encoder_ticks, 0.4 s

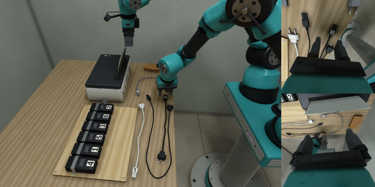R joints -12 35 80 -21 70 20, 686 -233 308, 0 0 -100, 0 -100 0, 94. L joints -37 51 113 -20 20 -26, 511 -117 74, 4 -22 -97, -99 -15 0, 42. Camera 621 624 695, 2 -76 -65, -100 -1 -2
1916,2449,2960,1810,2846,2273,94,1632,2623,3335,1815,2278,1752,42

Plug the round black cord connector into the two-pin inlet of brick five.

1916,2449,2960,1810,2846,2273,94,1637,2645,3308,1923,2280,1521,42
